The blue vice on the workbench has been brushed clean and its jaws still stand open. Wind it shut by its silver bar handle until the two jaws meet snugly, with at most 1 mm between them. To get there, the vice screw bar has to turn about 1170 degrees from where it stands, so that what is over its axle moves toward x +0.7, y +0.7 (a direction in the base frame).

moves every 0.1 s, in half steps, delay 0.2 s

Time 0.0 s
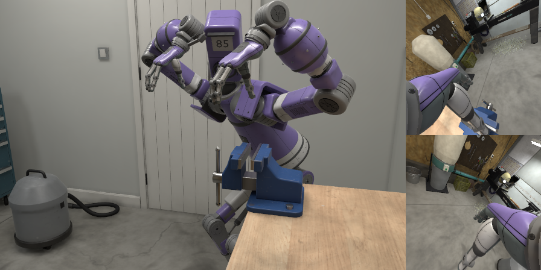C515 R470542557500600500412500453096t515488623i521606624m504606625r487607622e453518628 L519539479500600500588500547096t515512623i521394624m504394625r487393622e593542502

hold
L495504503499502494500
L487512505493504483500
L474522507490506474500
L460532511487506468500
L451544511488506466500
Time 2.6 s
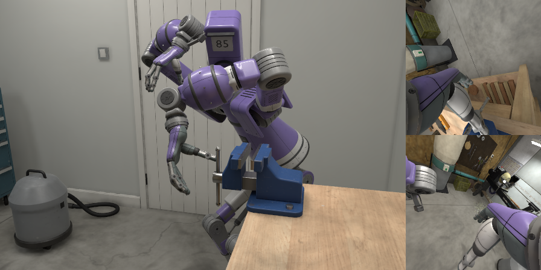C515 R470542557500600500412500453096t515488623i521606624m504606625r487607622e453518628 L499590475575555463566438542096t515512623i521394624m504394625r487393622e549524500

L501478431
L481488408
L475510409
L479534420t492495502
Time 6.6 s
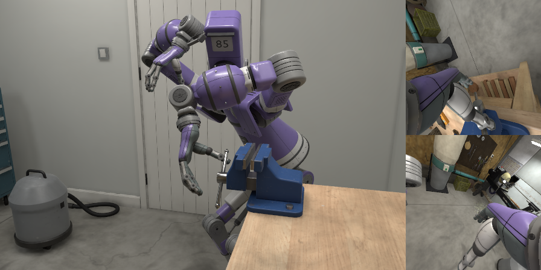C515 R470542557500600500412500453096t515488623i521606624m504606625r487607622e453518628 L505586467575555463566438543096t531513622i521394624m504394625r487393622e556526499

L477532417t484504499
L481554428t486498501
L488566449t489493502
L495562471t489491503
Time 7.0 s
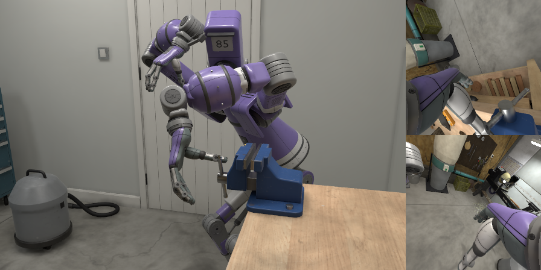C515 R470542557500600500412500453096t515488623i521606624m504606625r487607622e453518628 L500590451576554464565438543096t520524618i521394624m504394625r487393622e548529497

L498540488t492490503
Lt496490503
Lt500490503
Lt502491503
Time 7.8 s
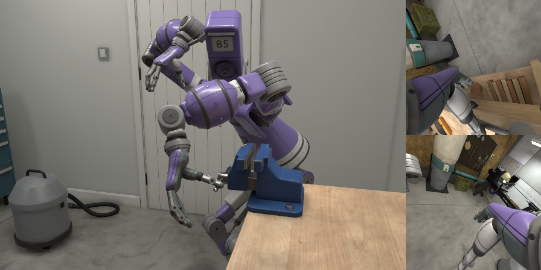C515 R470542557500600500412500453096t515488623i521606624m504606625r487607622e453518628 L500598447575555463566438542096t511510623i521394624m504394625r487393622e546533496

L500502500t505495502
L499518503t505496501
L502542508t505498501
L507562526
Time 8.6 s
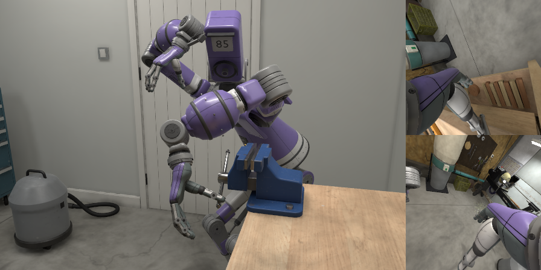C515 R470542556500600500412500453096t515488623i521606624m504606625r487607622e453518628 L502611455575554463566437541096t510506624i521394624m504394625r487393622e547536495

L529474589t512505499
L524444573498498501500t512507498
L520424553t509512497
L513410523t506514496
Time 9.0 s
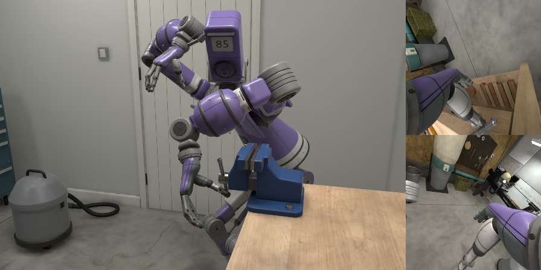C515 R470542556500600500412500453096t515488623i521606624m504606625r487607622e453518628 L507608471574555462567438541091t519500626i521394624m504394625r487393622e554532496

L504406495t501516495
L494412464t496516495
L485426440t491515495
L480454422t488512496
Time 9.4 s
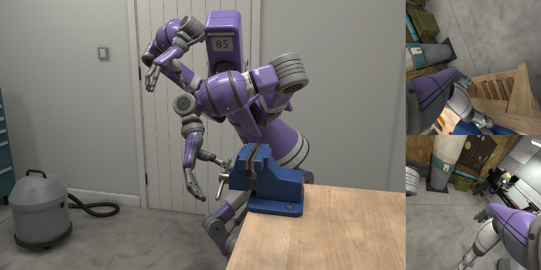C515 R470542557500600500412500453096t515488623i521606624m504606625r487607622e453518628 L508591472575555463567439542096t531507623i521394624m504394625r487393622e559526499

L476482411t487508497
L478510414t486504499
L483530427t484500500
L488542445t486496502
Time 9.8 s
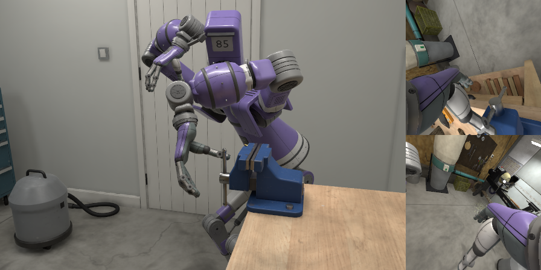C515 R470542557500600500412500453096t515488623i521606624m504606625r487607622e453518628 L503586456575555464566438543096t526521618i521394624m504394625r487393622e552527499

L492546461t495493503
L495544475t496490504
L497536486t502490504
L499530494t502490504
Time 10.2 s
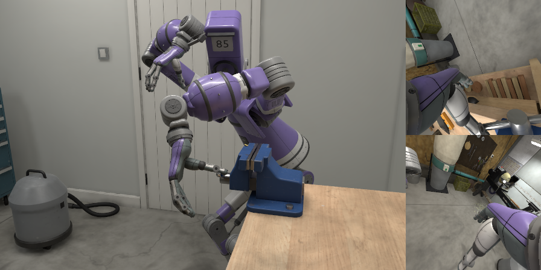C515 R470542557500600500412500453096t515488623i521606624m504606625r487607622e453518628 L501594448575554463566438543096t516518620i521394624m504394625r487393622e547531497

L499524498t501490503
L499516498t504491503
L499512498t505491502
Lt506491502
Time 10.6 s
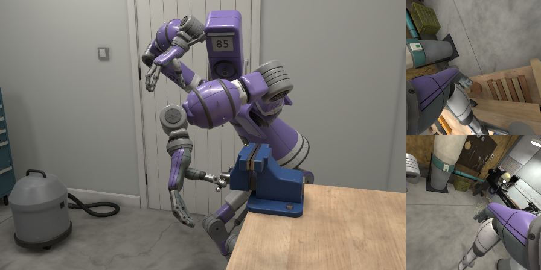C515 R470542557500600500412500453096t515488623i521606624m504606625r487607622e453518628 L501598447575554463566438542096t513515622i521394624m504394625r487393622e547533496

Lt505492502
hold
Lt505493501
Lt506494501
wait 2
L494490501
L485472506
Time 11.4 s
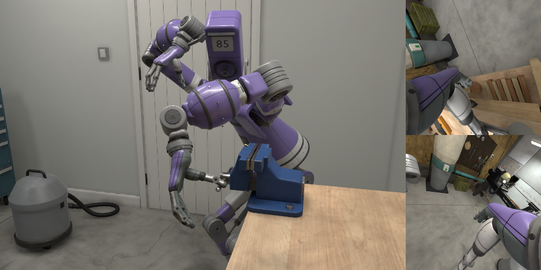C515 R470542557500600500412500453096t515488623i521606624m504606625r487607622e453518628 L501599447575554463566437542096t513515621i521394624m504394625r487393622e546533496

L468468513
L454476521
L447488524t498501501
L448496526t497503501
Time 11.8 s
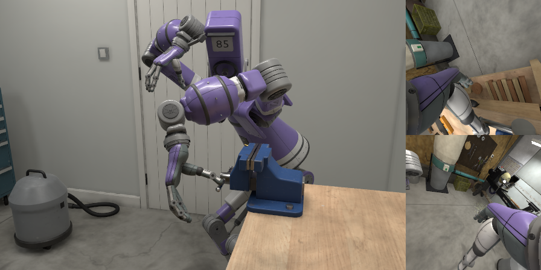C515 R470542557500600500412500453096t515488623i521606624m504606625r487607622e453518628 L497594449575555463566438542096t519509623i521394624m504394625r487393622e543530498

L449500535t497503500e459510504
L445500546e463520500
L448500556e467524498
L452500563e469520501
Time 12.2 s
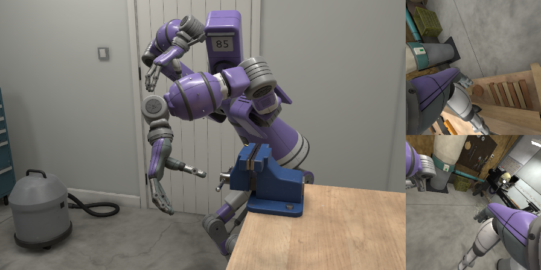C515 R470542557500600500412500453096t515488623i521606624m504606625r487607622e453518628 L486593455575555463566438542096t516512623i521394624m504394625r487393622e534532499

L466500555e475510505
L477500540
L488500520
hold
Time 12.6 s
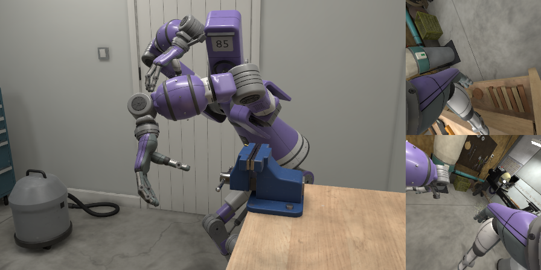C515 R470542557500600500412500453096t515488623i521606624m504606625r487607622e453518628 L477593467575555463566438542096t515512623i521394624m504394625r487393622e528534500

hold
L502500499
hold
hold
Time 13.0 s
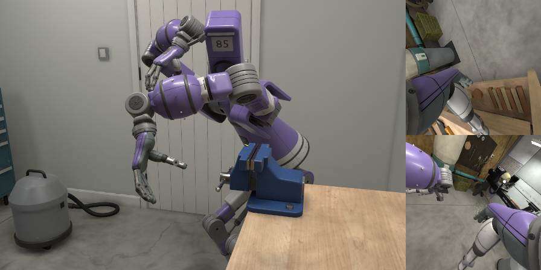C515 R470542557500600500412500453096t515488623i521606624m504606625r487607622e453518628 L476593468575555463566438542096t515512623i521394624m504394625r487393622e528534500

hold
hold
hold
hold
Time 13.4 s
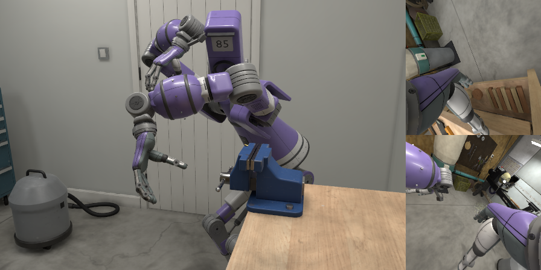C515 R470542557500600500412500453096t515488623i521606624m504606625r487607622e453518628 L476593468575555463566438542096t515512623i521394624m504394625r487393622e528534500

hold
hold
hold
hold
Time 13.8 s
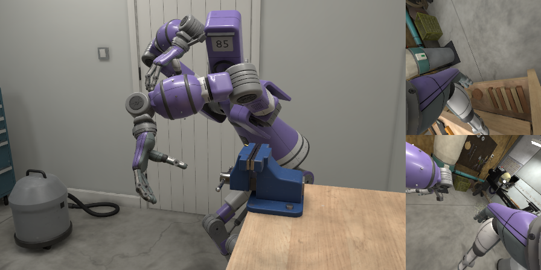C515 R470542557500600500412500453096t515488623i521606624m504606625r487607622e453518628 L476593468575555463566438542096t515512623i521394624m504394625r487393622e528534500

done
